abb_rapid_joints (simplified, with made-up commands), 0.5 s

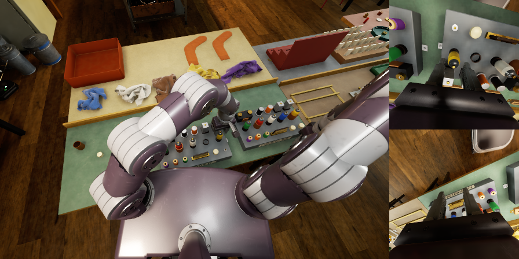R joints 51 12 33 106 0 28 -52, 269 -451 231, 1 -1 -100, -1 100 -1, 41. L joints -45 41 31 74 0 34 62, 376 -131 143, 1 0 -100, -27 96 0, 41. Torso joints 809. Base. Head 0 62. Camera 6 -3 866, 47 0 -88, 0 -100 0
T_ROB_R: MoveAbsJ [51.4,11.6,33.5,105.8,0.1,28.4,-51.8], v10, fine, tool0;
T_ROB_R: g_MoveTo 40.9;
T_ROB_L: MoveAbsJ [-45.4,40.7,30.5,74.4,-0.4,33.9,61.6], v10, fine, tool0;
T_ROB_L: g_MoveTo 40.9;
Set_torso [809.4];
Set_base [0.0,0.0,0.0];
Set_head [0.0,62.1];

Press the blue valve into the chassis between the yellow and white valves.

T_ROB_R: MoveAbsJ [51.4,11.7,33.5,105.8,0.1,28.4,-51.7], v10, fine, tool0;
T_ROB_L: MoveAbsJ [-36.6,38.7,29.6,75.2,-0.2,36.2,52.6], v150, fine, tool0;
T_ROB_L: g_MoveTo 49.9;
Set_base [-0.1,-0.2,0.0];
Set_head [-0.1,62.1];
